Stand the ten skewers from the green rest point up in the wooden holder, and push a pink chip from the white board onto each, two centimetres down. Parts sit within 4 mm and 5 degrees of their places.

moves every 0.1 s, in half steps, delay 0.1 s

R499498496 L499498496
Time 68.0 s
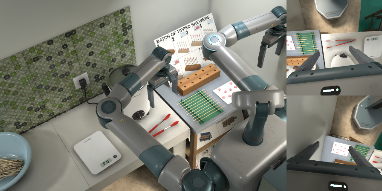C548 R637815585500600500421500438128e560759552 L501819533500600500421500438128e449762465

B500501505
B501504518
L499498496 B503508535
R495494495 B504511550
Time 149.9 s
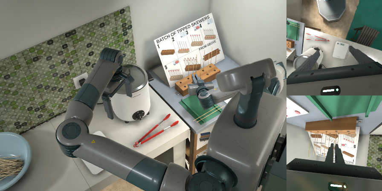C548 R546852601489533594401495490007e632800546 L455782492500600500447500415128e429725411

R525530427437538528500e504500499
R527532426432542531500e508494500
R527534424430542532500
R527536424430542532500
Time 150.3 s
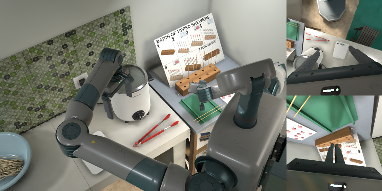C548 R550857589500563578403480516007e633800545 L455782492500600500447500415128e429725411

R529536424430542532500
R529536424428544532500
R529536424428544532500e547482483
R527534426428542532500
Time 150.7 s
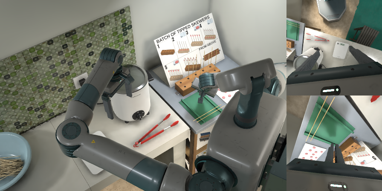C548 R555864576501589545416476549007e639798543 L455782492500600500447500415128e429725411

R525534427432542531500
R523530432436538530500
R520526438445534526500
R516518454458526520500
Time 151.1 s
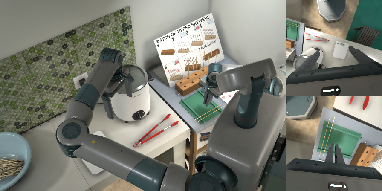C548 R559871564489599506435489575007e648796537 L455782492500600500447500415128e429725411

R512512468471518514500
R507506481484510509500
hold
hold
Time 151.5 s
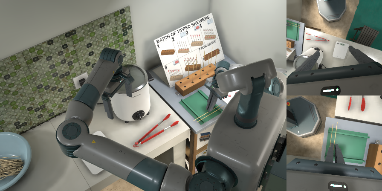C548 R561874557478597487446499584007e653798531 L455782492500600500447500415128e429725411

hold
R499504498
R499510498
R499520498
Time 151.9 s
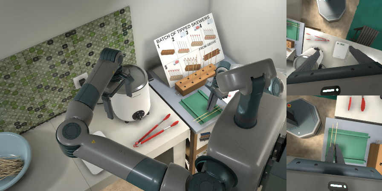C548 R561874557478597486447500585007e653799531 L455782492500600500447500415128e429725411

R499524498500498500500
R499522498
R499516498
R501508498
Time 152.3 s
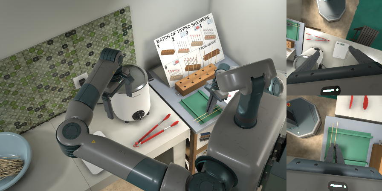C548 R561878557478597486446500584007e652801530 L455782492500600500447500415128e429725411

hold
hold
R501498498500500500493
hold
hold
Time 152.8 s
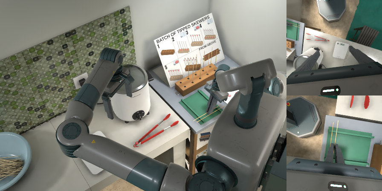C548 R561879557478597486446500584007e652801530 L455782492500600500447500415128e429725411

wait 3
R499492498
R499484498502500499500
R495470505507496496500
R490456515515492494500
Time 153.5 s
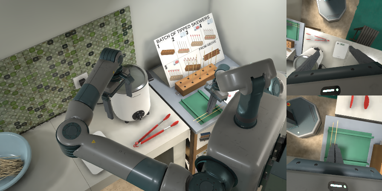C548 R561879557478597486446500584001e652801530 L455782492500600500447500415128e429725411

R478442533528482488500
R467432546539476483500
R457426562552468477500
R451424571559464473500
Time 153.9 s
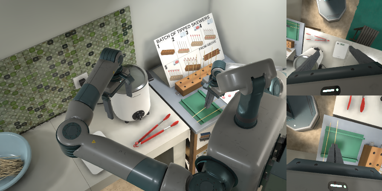C548 R558870562485599498438492578001e649797536 L455782492500600500447500415128e429725411

R447422579565460472500
R446420581567460471500
R446422581569460471500
R447424579569460471500
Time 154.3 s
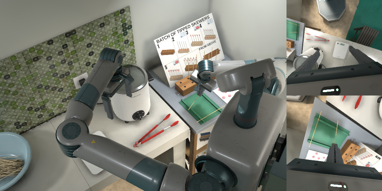C548 R549857576498594533420479556001e635794548 L455782492500600500447500415128e429725411

R447428579569460471500
R445430579567460471500
R445438579567460471500
R448448576567460471500
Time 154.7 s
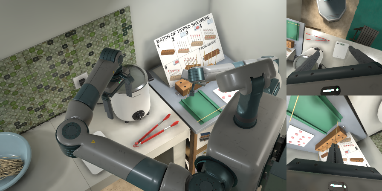C548 R539845590501574568406478525001e624796552 L455782492500600500447500415128e429725411

R452462573567462471500e475504507
R456476566562466475500e482506503
R465492553552472479500e487510497
R473504538539478485500e490512494
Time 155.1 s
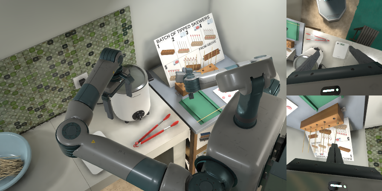C548 R531838604493543590401491497001e619796554 L455782492500600500447500415128e429725411

R484512523524486489500
R492512510513492494500
hold
hold
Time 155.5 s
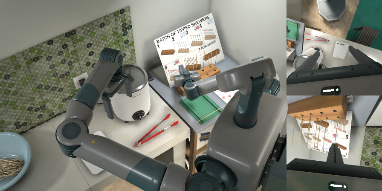C548 R527839609486527595401500486001e617798553 L455782492500600500447500415128e429725411

R501500498
hold
hold
R501502498
R501508498
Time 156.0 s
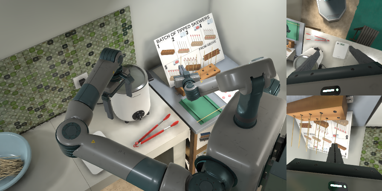C548 R527840609486526596401500485001e618798553 L455782492500600500447500415128e429725411

R501516498
R499522496
R499528496
R501534498
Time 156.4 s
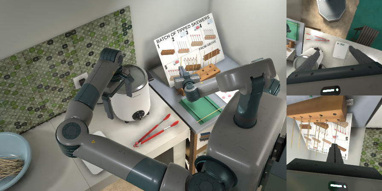C548 R527843610486526596401500485001e617799552 L455782492500600500447500415128e429725411

R501538498
R501540498
R499530498
R501520498
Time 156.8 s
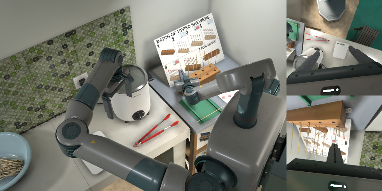C548 R527849609486526595401500485002e616803550 L455782492500600500447500415128e429725411

hold
hold
hold
hold
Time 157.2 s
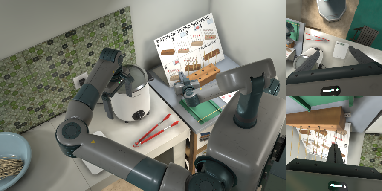C548 R527852609486526596401500485001e616804549 L455782492500600500447500415128e429725411

R501498498500500500510
R501498498500500500507
hold
hold
R499496498
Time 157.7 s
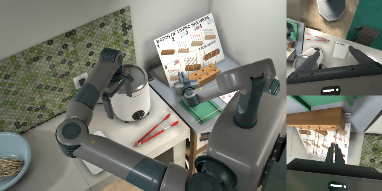C548 R527852609486526595401500485007e616804549 L455782492500600500447500415128e429725411

hold
hold
hold
R501494489
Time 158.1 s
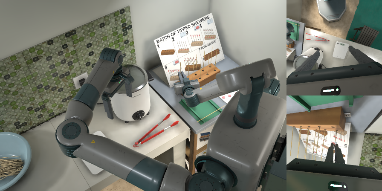C548 R527852610486526595401500485007e616804549 L455782492500600500447500415128e429725411

R505494480
R511494464493502504500e504498501
R520496451485508506500e508498500
R531504438473516514500e510500497
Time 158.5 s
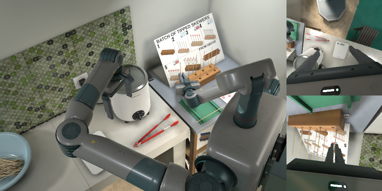C548 R528852606486528595401498486007e617804549 L455782492500600500447500415128e429725411

R541512429460526519500e514502492
R552522424447534525500e521500492
R559530420437538528500e527494493
R563536418431542529500
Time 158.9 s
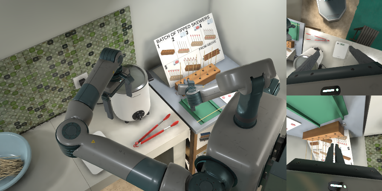C548 R535855594495550586401485503007e620804548 L455782492500600500447500415128e429725411

R563536418430542532500
R563536418428544532500
R563536418428544532500e567462494
R563536418428544532500
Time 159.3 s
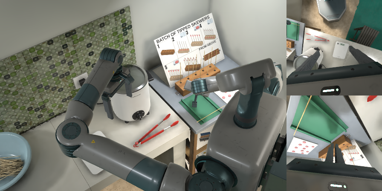C548 R546862580501581559410475536007e628801547 L455782492500600500447500415128e429725411

R563536418430542532500
R563536418428542532500
R563534418430542532500
R557530426435540528500
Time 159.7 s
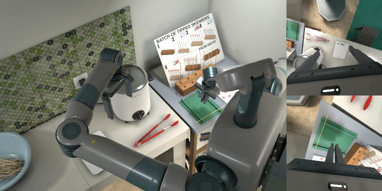C548 R557869566494598520427482566007e643792544 L455782492500600500447500415128e429725411

R549526437445534526500
R537518453458526520500
R526512466471518514500
R516506481483510507500
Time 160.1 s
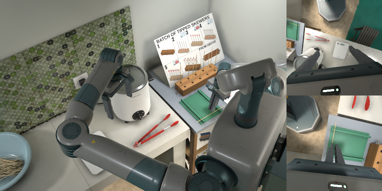C548 R565873556480598491444497583007e656788537 L455782492500600500447500415128e429725411

hold
hold
hold
hold
hold
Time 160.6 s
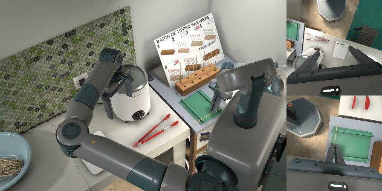C548 R566874555478597486446500584007e658788534 L455782492500600500447500415128e429725411

hold
R499504498
R499510498
R499518498
R501524498
R501522498
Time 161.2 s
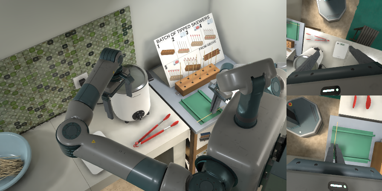C548 R566876555479597486446500584007e657789534 L455782492500600500447500415128e429725411

R501516498
hold
hold
hold
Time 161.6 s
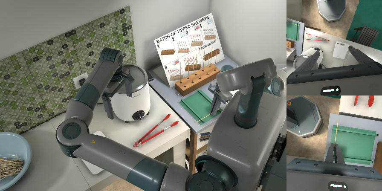C548 R566879555478597486446500584007e657791533 L455782492500600500447500415128e429725411

R499498498500500500493
hold
hold
R501498498
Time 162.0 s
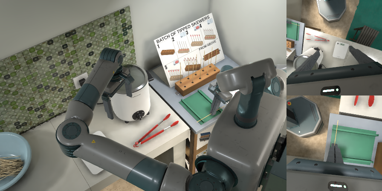C548 R566879555478597486446500584001e657791533 L455782492500600500447500415128e429725411

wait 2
R501492498
R500484500502498499500
R495470505508496498500
R489456513515490494500
R478442527528482488500
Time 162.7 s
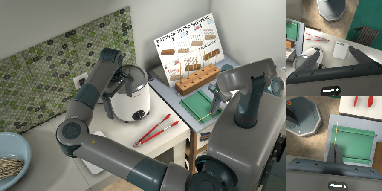C548 R566877555479597487445499584001e657790534 L455782492500600500447500415128e429725411

R467434540539474483500
R459430553552468477500
R453428563560464475500
R451428570565460474500
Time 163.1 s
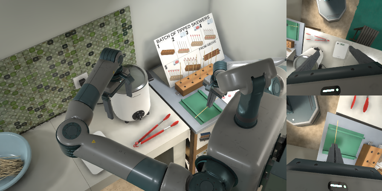C548 R561867562488599505434488574001e651785542 L455782492500600500447500415128e429725411

R451430571567460473500
R451432570567460471500
R448432568567460471500
R448434568569460471500
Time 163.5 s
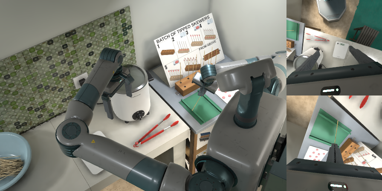C548 R552856574498591542416476548001e638788550 L455782492500600500447500415128e429725411

R448434568569460471500
R448438568569460471500
R448442568569460471500
R449454564567464471500e469514507
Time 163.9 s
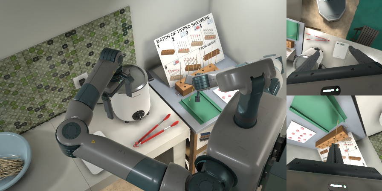C548 R543845587498567574404479516001e628794552 L455782492500600500447500415128e429725411

R454468558562466475500
R461484548552472479500
R471496537541480484500
R483504521526488491500
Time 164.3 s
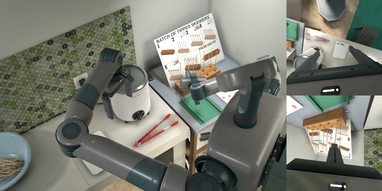C548 R535839598489536593401494491001e623796552 L455782492500600500447500415128e429725411

R491506511513492494500
hold
R499502498
hold
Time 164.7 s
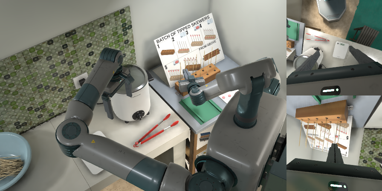C548 R532840601485526595401500485001e622798552 L455782492500600500447500415128e429725411

hold
R501498498
hold
R501502498
R501508498
R501516498
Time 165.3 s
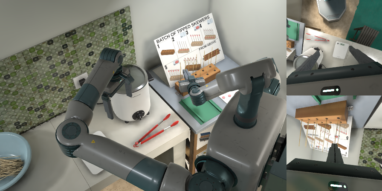C548 R532840601485526595401500484001e622798552 L455782492500600500447500415128e429725411

R501522496
R501528496
R501534498
R501540498
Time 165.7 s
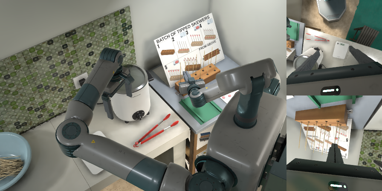C548 R532844601485526595401500484002e622800550 L455782492500600500447500415128e429725411

R501540498e487520491
R501530496e488516493
R501520498e489510497
hold
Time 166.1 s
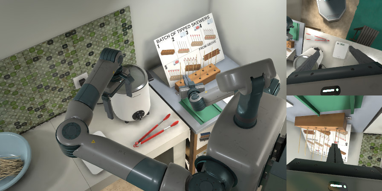C548 R532851601485526595401500484002e621803548 L455782492500600500447500415128e429725411

hold
hold
R501498498500500500510
R501498498500500500507
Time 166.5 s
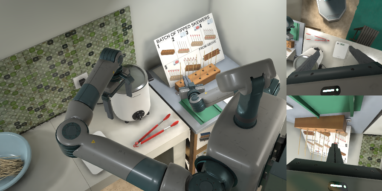C548 R532852601485526595401500484001e620803548 L455782492500600500447500415128e429725411

hold
hold
hold
hold
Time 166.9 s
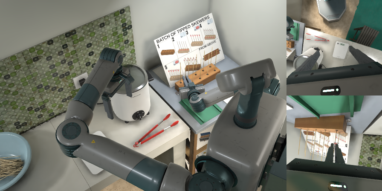C548 R532853601485526595401500484007e621803548 L455782492500600500447500415128e429725411

R501494489
R503494481
R514496469493498498500
R529502463484496494500
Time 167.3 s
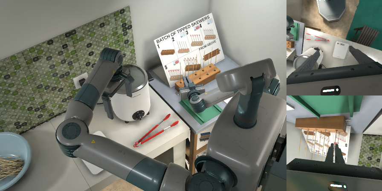C548 R533852599485526595401500484007e621803548 L455782492500600500447500415128e429725411

R553510465467490486500
R573522472452486482500
R591534485437480476500
R602544495428478472516
